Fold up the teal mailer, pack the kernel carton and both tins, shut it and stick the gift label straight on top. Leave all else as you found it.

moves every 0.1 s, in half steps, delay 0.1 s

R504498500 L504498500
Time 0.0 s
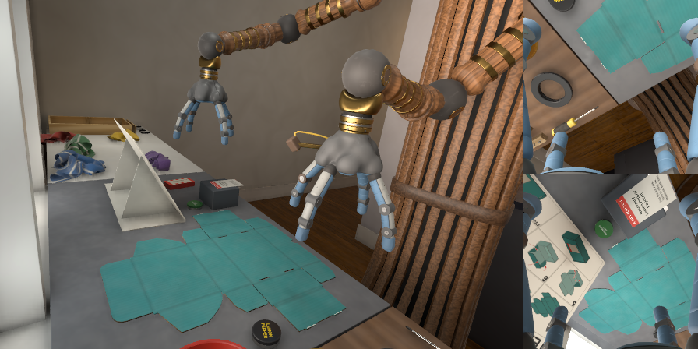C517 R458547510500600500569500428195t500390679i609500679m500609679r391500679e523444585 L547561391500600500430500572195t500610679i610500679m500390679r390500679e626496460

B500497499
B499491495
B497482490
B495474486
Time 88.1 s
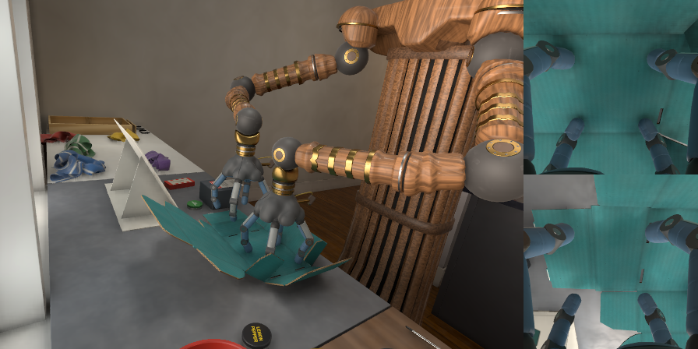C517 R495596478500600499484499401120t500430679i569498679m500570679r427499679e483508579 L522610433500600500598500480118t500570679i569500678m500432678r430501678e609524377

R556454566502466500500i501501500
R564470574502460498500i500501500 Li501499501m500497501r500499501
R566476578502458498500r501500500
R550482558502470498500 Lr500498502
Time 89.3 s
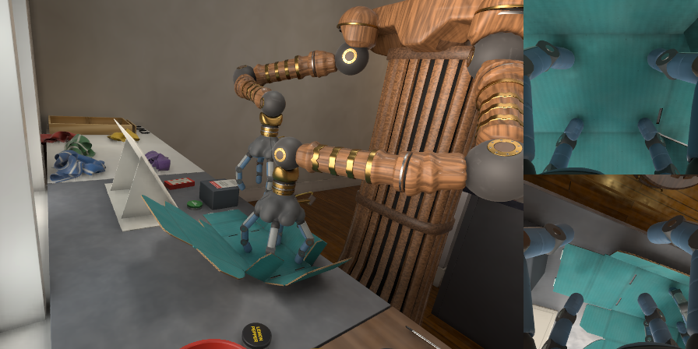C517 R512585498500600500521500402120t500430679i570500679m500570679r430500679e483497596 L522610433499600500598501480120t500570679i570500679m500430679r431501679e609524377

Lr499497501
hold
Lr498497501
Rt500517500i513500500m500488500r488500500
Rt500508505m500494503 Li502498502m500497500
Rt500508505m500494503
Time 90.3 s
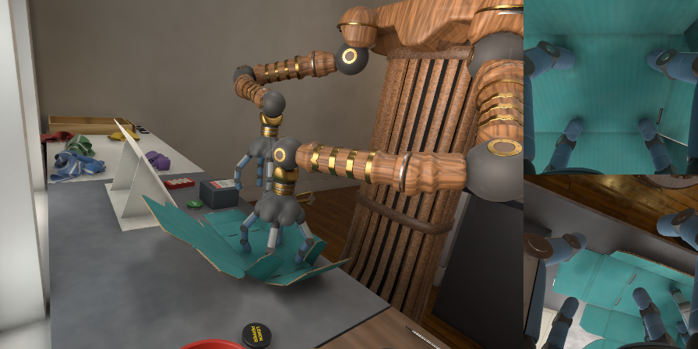C517 R512585498500600500520500402090t500448685i582500679m500558682r418500679e482497596 L522610433499600500598501480122t500570679i569500679m500428679r431500679e609524377

Rt500517499m500493502 Lm500501500
Rt500519497m500493502 Lm500502500
Rt500520495m500493501
Rt500520494m500493501 Lr497496501
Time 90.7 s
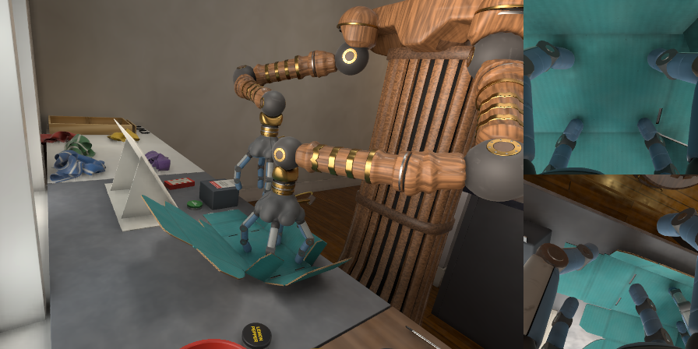C517 R512585498500600500520500402062t500469684i582500679m500551685r418500679e482497596 L522610433500600500598500481121t500570679i570500679m500429679r431500679e609524377

Rt500513496m500492500
Rm500491500 Li503497501
Rm500490499
Rm500489499 Lr497496501
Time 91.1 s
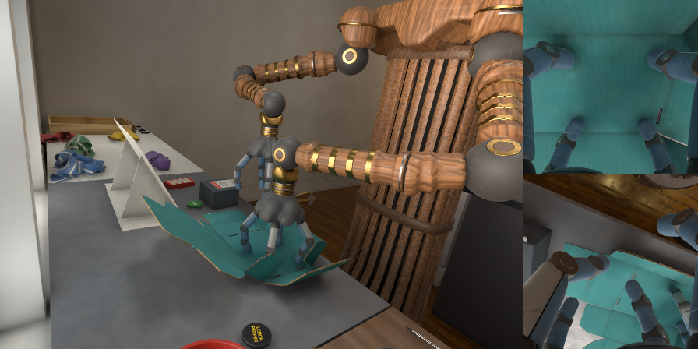C517 R512585498500600500520500402037t500485679i582500679m500541685r418500679e482497596 L522610433500600500598500481120t500570679i569500679m500430679r431500679e609524377

R502500498m500489498
Rm500488497 Lr496496501
Rm500488497
R500500500m500488497
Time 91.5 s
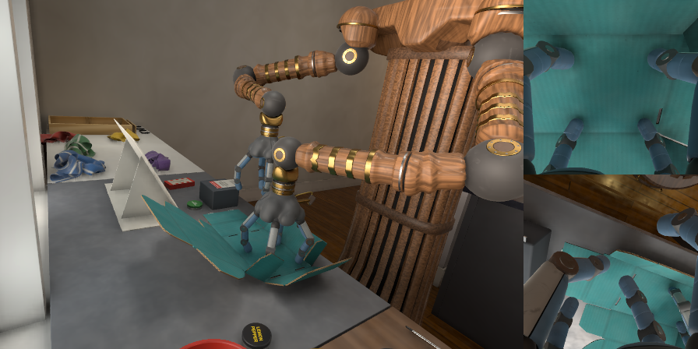C517 R512585497500600500520500402023t500485679i582500679m500528683r418500679e482497595 L522610433500600500598500480120t500570679i569500679m500430679r431500679e609524377

Rm500489497e498494498
hold
R500524498 Li504498501
R496562496m500498499
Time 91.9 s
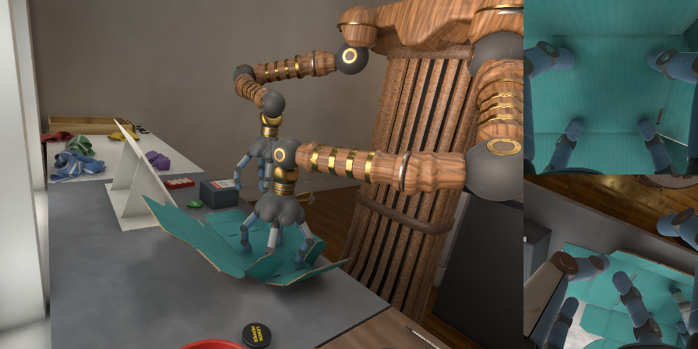C517 R512586497500600500520500402012t500485679i582500679m500516680r418500679e482496595 L522610433500600500598500480120t500570679i569500679m500430678r431500679e609524378

R496578498
R500574498 Li504498502
R468550480498504502500 Lr496496502
R418522451498512502500e490502464
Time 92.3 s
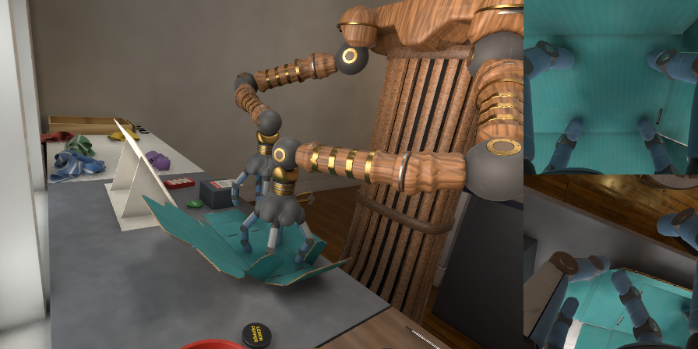C517 R511602497501600500520500402010t500485679i582500679m500515679r418500679e485504594 L522610433500600500598500480120t500570679i569500678m500430678r431500679e609524378

R392502439500522500500
R396498441500530500500
R424498454500540502500
R458498468498546502500i498502500 Li505498501r495496501
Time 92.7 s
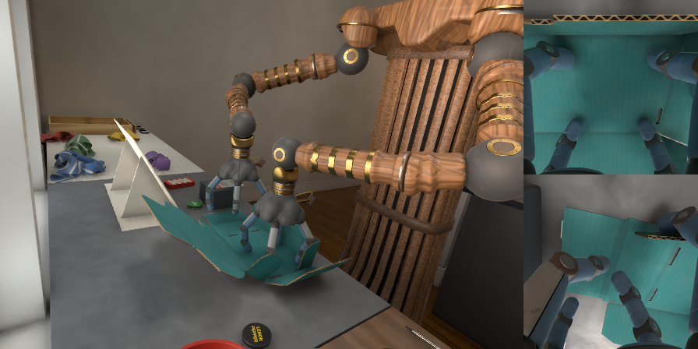C517 R491603486501600501506500400010t500485679i584499679m500515679r418500679e483505586 L522610433500600500598500481120t500570679i570500679m500430678r431500679e609524377

R490498474498548502500i496503501e506522482
R516498476500546502500i494505501e506522480
R538500476500536502500i495506501e506524478
R552500476500522502500i498506500 Li505498502
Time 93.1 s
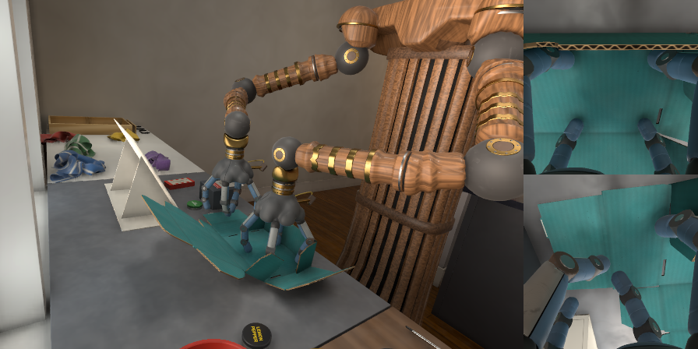C517 R487603480501600500471500404010t500485679i580500679m500515679r418500679e484510581 L522610433500600500598500481120t500570679i569500679m500430678r430500679e609524378

R548500476i504503499 Lr495496501
R534500476500498500500i509498498
R526500478500494500500i512494498
R522498484500494500500i512490497 Li506498501
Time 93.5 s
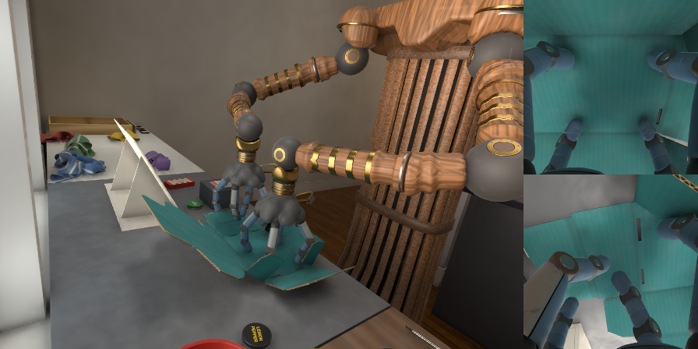C517 R496603474500600500464500407010t500485679i582503679m500515679r418500679e484514577 L522610433500600500598500481120t500570679i569500679m500430678r431500679e609524377

R516498490i509490498
R510500496i504492499
R494500506i497499502 Lr494497501
R474500520500502500500i491506503
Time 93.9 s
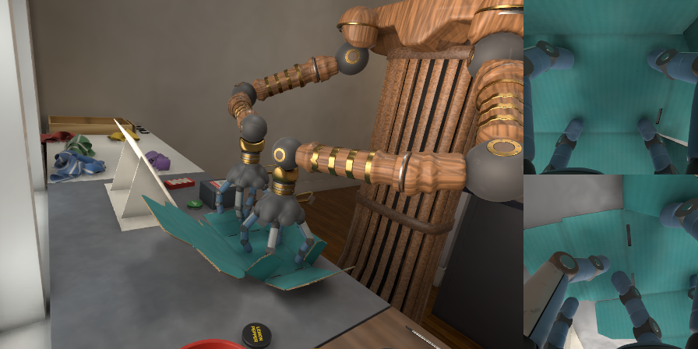C517 R499603472500600500466500406010t500485679i590493677m500515679r418500679e484514574 L522610433500600500598500481120t500570679i570500679m500430678r431500679e609524377

R452500534500494500500i490511503e496482532
R434500544500480500500i488511502e492468540
R442496540496460500500i495507500e492464542 Li506498502r493497502
R468494526490442498500i501499499e494468538
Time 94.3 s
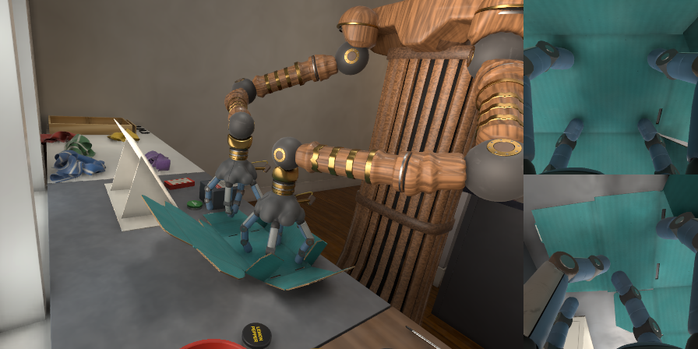C517 R488603480500600500475500403010t500485679i578504680m500515679r418500679e484511581 L522610433500600500598500480120t500570679i570500679m500430678r431500678e609524377

R486490514488432498500i505496499e494468534
R490490512486430498500i505495499e496470530
R482494508486428498500
R470500500484428498500
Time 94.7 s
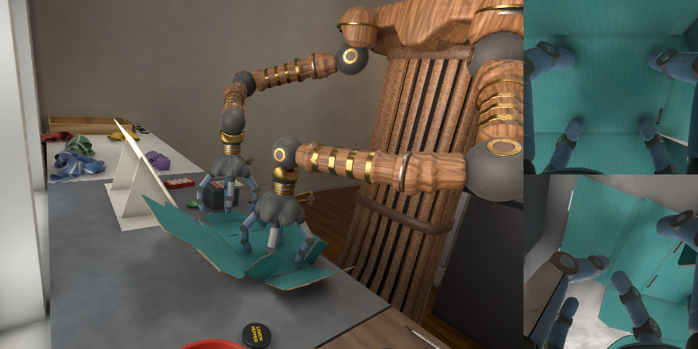C517 R484601483504599491526490404010t500485679i581501679m500515679r418500679e483503589 L522610433500600500598500480120t500570679i569500679m500430678r431500679e609524377

R454506490482434496500e494480504
R438514478480444498500e492486488 Li507498501
R438520470480452498500
R462522466480464498500
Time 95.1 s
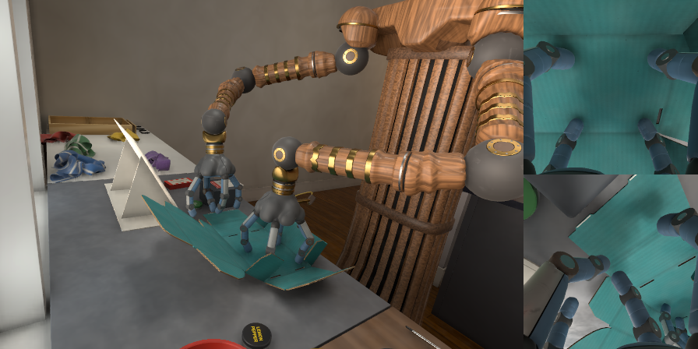C517 R473603480512597481566478428010t500485679i582500679m500515679r418500679e482499590 L522610433500600500598500480120t500570679i569500679m500430678r430500679e609524377

R488518464482476498500 Li507498501
R510512462486484498500
R524506472490486500500
R530502498496484506500
